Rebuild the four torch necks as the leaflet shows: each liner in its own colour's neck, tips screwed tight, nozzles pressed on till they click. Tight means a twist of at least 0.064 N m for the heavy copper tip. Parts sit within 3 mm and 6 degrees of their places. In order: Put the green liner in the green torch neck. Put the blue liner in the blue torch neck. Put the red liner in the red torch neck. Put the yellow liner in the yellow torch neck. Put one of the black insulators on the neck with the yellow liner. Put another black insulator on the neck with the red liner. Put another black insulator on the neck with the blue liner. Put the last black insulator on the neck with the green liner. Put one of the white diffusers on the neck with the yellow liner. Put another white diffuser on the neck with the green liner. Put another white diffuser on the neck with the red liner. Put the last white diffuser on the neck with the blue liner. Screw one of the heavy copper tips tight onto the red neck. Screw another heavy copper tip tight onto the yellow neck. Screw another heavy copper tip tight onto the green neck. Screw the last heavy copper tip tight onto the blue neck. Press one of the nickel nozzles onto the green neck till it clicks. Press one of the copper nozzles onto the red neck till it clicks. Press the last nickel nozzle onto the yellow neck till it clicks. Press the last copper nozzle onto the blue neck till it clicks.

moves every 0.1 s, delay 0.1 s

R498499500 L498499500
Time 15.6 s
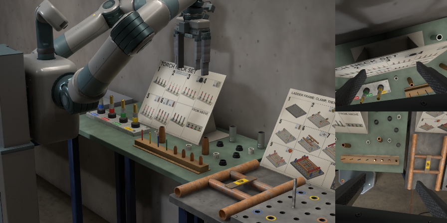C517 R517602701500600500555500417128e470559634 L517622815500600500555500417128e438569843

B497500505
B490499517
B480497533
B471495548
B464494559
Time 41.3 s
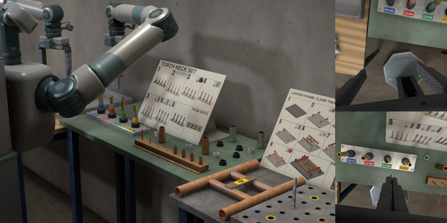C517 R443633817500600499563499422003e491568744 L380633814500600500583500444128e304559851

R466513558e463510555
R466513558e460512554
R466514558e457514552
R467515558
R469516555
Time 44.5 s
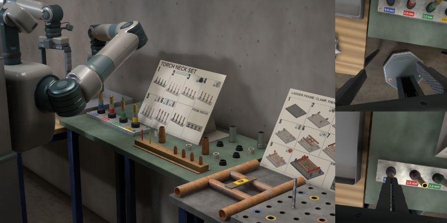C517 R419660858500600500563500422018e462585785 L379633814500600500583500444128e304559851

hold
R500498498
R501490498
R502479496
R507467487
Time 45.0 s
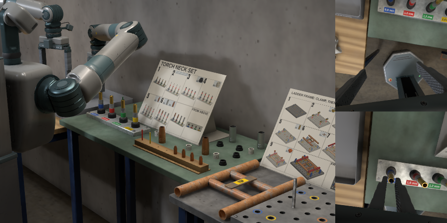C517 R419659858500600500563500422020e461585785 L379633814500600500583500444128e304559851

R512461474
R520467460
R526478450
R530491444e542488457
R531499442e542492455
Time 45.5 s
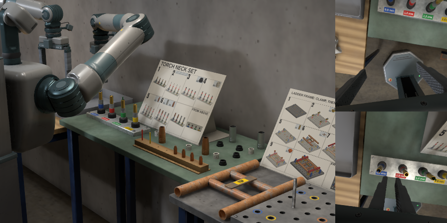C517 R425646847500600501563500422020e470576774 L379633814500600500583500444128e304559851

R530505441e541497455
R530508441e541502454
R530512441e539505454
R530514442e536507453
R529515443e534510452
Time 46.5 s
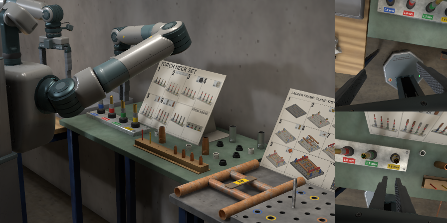C517 R452655797500600501563501422020e503579729 L380633813500600500583500444128e304559851

R529517444e520522442
R528518445e517524441
R528518446
R526519448
R520518459
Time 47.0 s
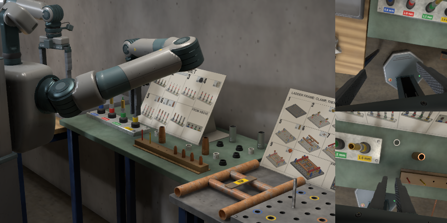C517 R465663773500600501563501422020e512589702 L380633813500600500583500444128e304559851

R513516472
R506510486
hold
hold
hold
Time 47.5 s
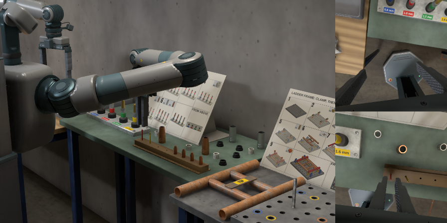C517 R471669761500600500563500422020e514597688 L380633813500600500583500445128e304559851

hold
hold
hold
R498499501
hold
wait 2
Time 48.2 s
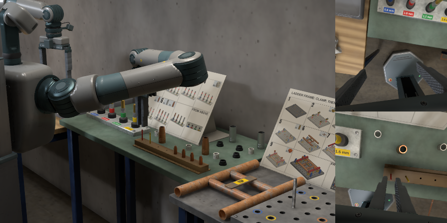C517 R471669761500600500563500422020e514597688 L380633813500600500583500444128e304559851

hold
R498506500
R498513499
R498518499e502505503
R499517499
hold
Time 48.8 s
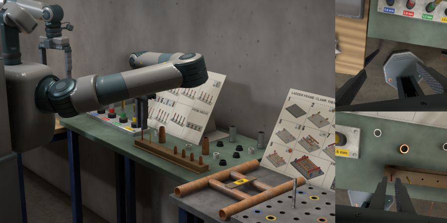C517 R471673761500600500563500422020e515598689 L380633813500600500583500444128e304559851

R499504500
hold
R499500499500500500480
hold
hold
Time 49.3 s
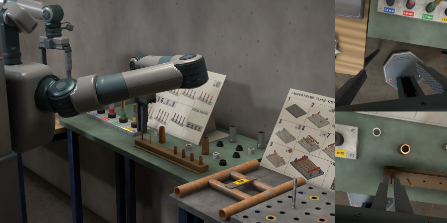C517 R471676761500600500563500422004e515599689 L380633813500600500583500444128e304559851

hold
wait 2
R499488500
R499476500
R498456502
R496443505e492472503
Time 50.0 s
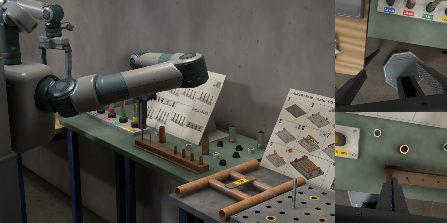C517 R471671761500600500563500422003e515598689 L380633813500600500583500444128e304559851

R493435512e490465511
R489435519e489462519
R485440529e487461533
R480447538e485462543
R476457547e482464553
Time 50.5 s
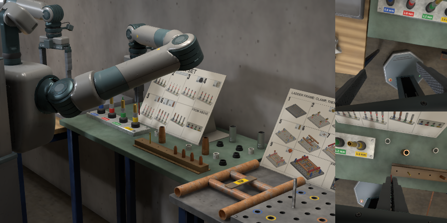C517 R467645769500600500563500422003e510584694 L380633813500600500583500445128e304559851

R473466554e480468558
R471476558e478473562
R470484561e476479563
R469492562e474486564
R469498563e473491563
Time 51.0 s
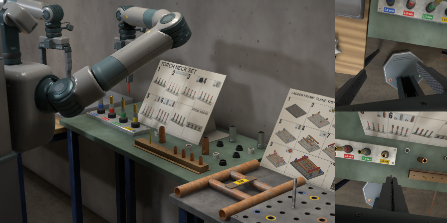C517 R456632794500600499563499422003e501569719 L380633813500600500583500444128e304559851

R469501563e471495562
R470504563e469498561
R470507562
R471510561
R472517559
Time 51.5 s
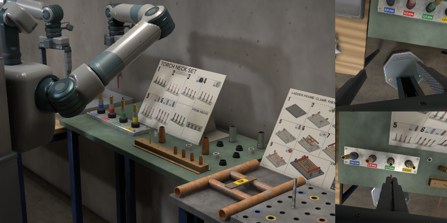C517 R442633822500600499563499422003e488567747 L380633814500600500583500444128e304559851

R474523555e468516551
R481528540
R489527524
R496519509
hold
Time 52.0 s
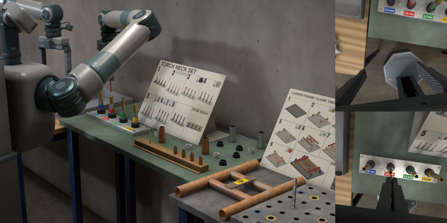C517 R433644841500600499563499422003e476572767 L379634814500600500583500444128e304559851

hold
hold
hold
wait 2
R501499498
hold
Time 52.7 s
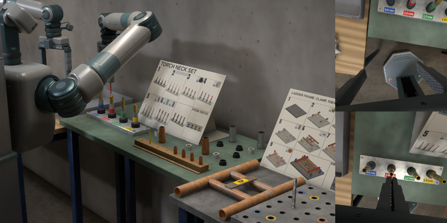C517 R433645841500600500563500422003e476574767 L379633814500600500583500445128e304559851

R501500498
hold
hold
hold
R500508498
R500517499
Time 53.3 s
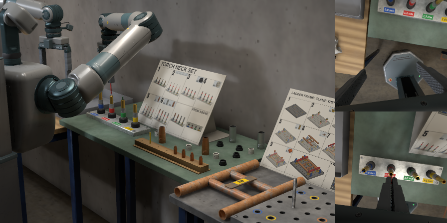C517 R433645841500600500563500422003e476574767 L379633814500600500583500445128e304559851

R500527499
R501530499
R500528499e504513505
R500523498
R500513499
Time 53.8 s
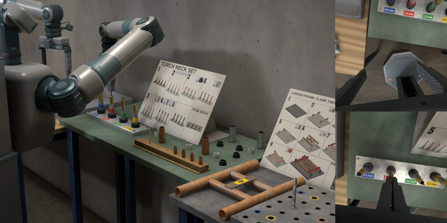C517 R434656841500600499563500422003e478579769 L379633814500600500583500444128e304559851

R500506498
hold
hold
hold
R500499499500500500517
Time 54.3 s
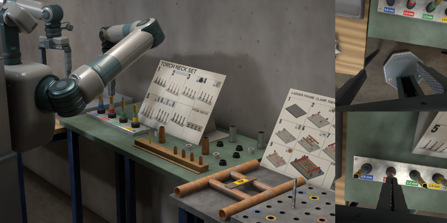C517 R434660841500600500563500422003e478580769 L379633814500600500583500444128e304559851

hold
hold
hold
R500494498
R500484498
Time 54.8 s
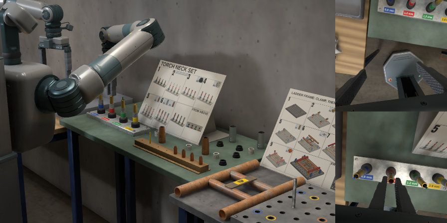C517 R434660841500600500563500422020e478580769 L379633814500600500583500444128e304559851

R503472492
R509462480
R517463466e517480468
R523473453e526484458
R527487445e532491452
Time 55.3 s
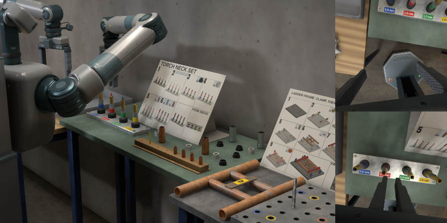C517 R437647834500600500563500422020e481574763 L379633814500600500583500444128e304559851

R529498441e535499449
R530506440e535504448
R530510441e533508448
R529514441e531512447
R528516441e529515447
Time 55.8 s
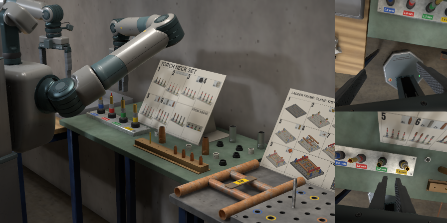C517 R450648808500600501563501422020e496573740 L380633814500600500583500445128e304559851

R528517442e527518446
R528517442e525520444
R528518443e522522442
R528519443e519525441
R528519443e516527439
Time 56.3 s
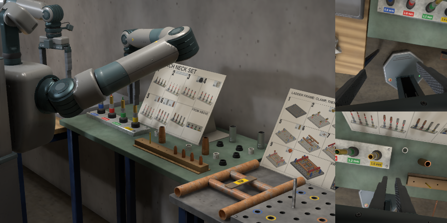C517 R463656783500600501563501422020e508580714 L380633813500600500583500444128e304559851

R527519443e513530438
R527520444e509532437
R526521445
R523520452
R516518464
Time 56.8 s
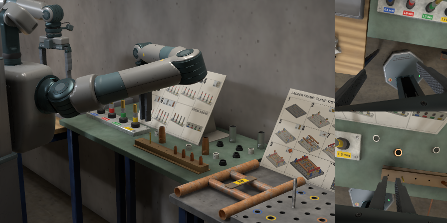C517 R476665758500600501563501422020e513594685 L380633813500600500583500445128e304560851

R509514479
hold
hold
hold
hold
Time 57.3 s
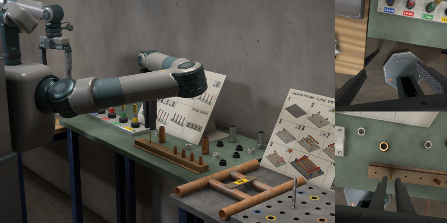C517 R479670751500600500563500422020e513602673 L380633813500600500583500445128e304560851

R499499499
hold
hold
R498498501
hold
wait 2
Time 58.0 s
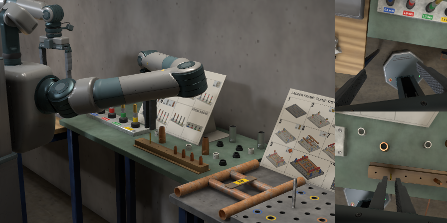C517 R479669751500600500563500422020e513602674 L380633813500600500583500444128e304560851

hold
R499506499
R499513499
R498518499
R498517499
R498511499
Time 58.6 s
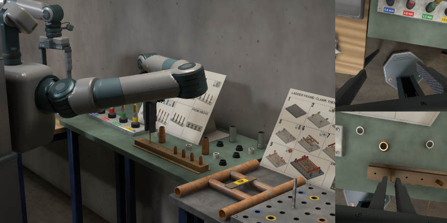C517 R479673751500600500563500422020e513604674 L380633813500600500583500444128e304560851

R499505500
hold
R499499500500500500480
hold
hold
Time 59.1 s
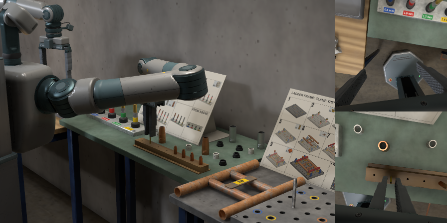C517 R479676751500600500563500422011e514605674 L380633813500600500583500444128e304560851

hold
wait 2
R499488500e499493500
R499476500e498488500
R498457502e496479502
R496444506
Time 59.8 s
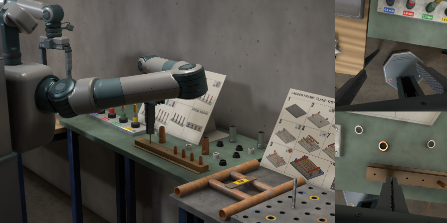C517 R479673751500600500563500422003e513603674 L380633813500600500583500444128e304559851

R494437515
R490438525
R486446538
R483456548e492458553
R480470557e490461560
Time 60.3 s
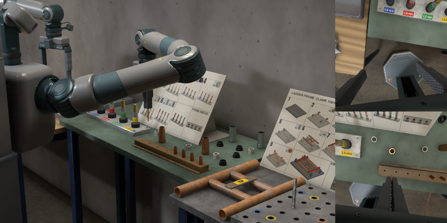C517 R476648759500600500563500422003e511589683 L380633813500600500583500445128e304559851

R479481562e487467564
R478490565e486475566
R478496566e485482567
R478501565e484488566
R479507562e483494562
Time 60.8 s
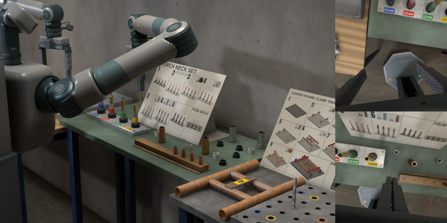C517 R468640786500600498563499422003e505575711 L380633813500600500583500444128e304559851

R484513548
R489517531
R495513514
hold
hold
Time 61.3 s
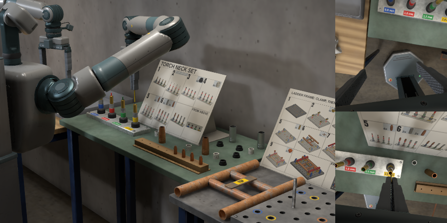C517 R462645806500600499563499422003e500574730 L380634814500600500583500444128e304559851

R499500499
hold
hold
hold
R500508500
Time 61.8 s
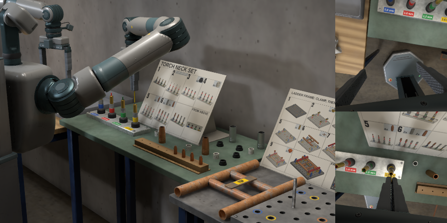C517 R462645806500600500563500422003e500575730 L380633814500600500583500444128e304559851

R500518500
R500528500
R500531500
R500529499e505512505
R499523499
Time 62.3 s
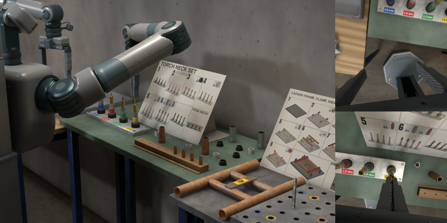C517 R462654806500600499563500422003e502579732 L380633814500600500583500444128e304560851

R499514499
hold
hold
hold
R500499499500500500517
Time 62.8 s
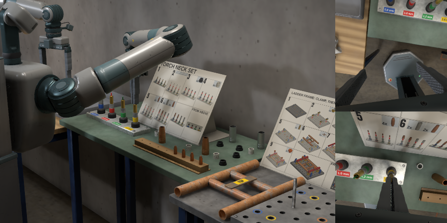C517 R462660806500600500563500422003e503581733 L380633813500600500583500444128e304559851

hold
hold
R499499499
R499494499
R499485498501501499500
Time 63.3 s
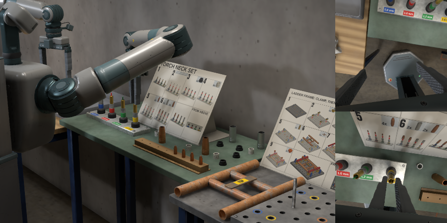C517 R462660806500600499563500422020e503581733 L380633813500600500583500444128e304559851

R506477491501502499516
R518474478500504500500
R530478465500505500500e512499457
R539487455500505500500e515505446
R542496450500505500500e516512442
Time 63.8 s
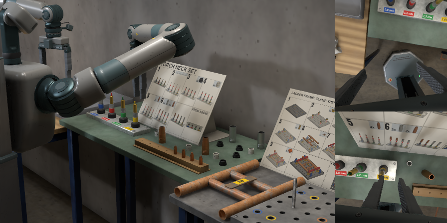C517 R469651798500600500559500419036e505579724 L379633814500600500583500444128e304559851

R543502448499505500500e516518441
R543506448499506500500e514522441
R543508449499506500500e511525442
R543510449499506500500e508528443
R543510450499505500500e504527446
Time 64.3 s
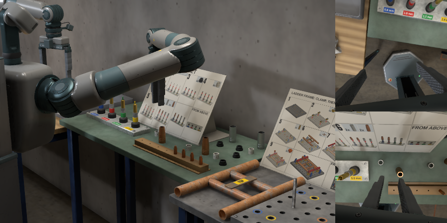C517 R488653776499600500552501415036e511587696 L380633813500600500583500445128e304559851

R543511450500505499500
R543512450499505499500
R543513450499506499500
R543513450499506499500
R542514450499506499500
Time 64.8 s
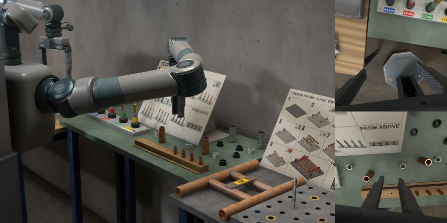C517 R508659754499600500545501411036e512601671 L380633813500600500583500444128e304559851

R542514450500505499500
R542515450500505499500
R542517450499506499500
R542519451499506499500
R542520452499506499500
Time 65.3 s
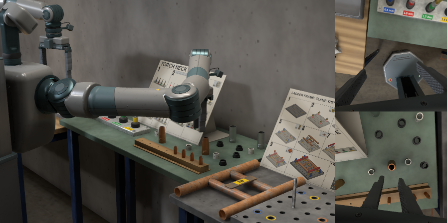C517 R527666732499600501537501407036e507616652 L380633813500600500583500445128e304560851

R541523453499505499500
R538528455499505499500
R531531463499505499500
R521530475499504499500
R511522487e497509495 Le503500500
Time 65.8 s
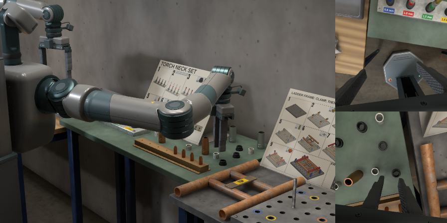C517 R544678713499600500529501404036e502625641 L380633813500600500583500445128e304560851

R504511495
hold
R499500500
hold
hold
hold
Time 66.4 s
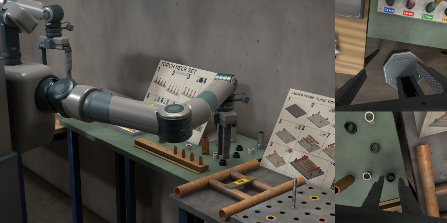C517 R546683711500600500528500404036e501628640 L380633813500600500583500444128e304560851

hold
hold
R498498500
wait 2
R499498500
hold
R499499500
R499505500
R499511501
R499515500
R499514500
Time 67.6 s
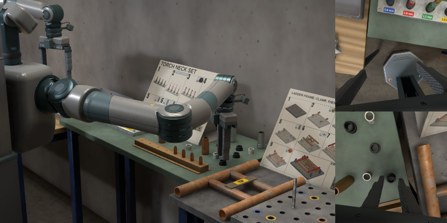C517 R546685711500600500528500404036e501628640 L380633813500600500583500444128e304560851

R499509499
R499503500
hold
R498499500501501500481
hold
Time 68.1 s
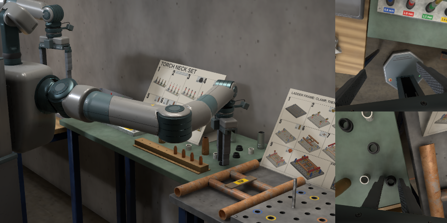C517 R546689711500600500528500404036e500628640 L380633813500600500583500444128e304560851

hold
hold
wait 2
R498489501
R495478504500499500500
R488464513
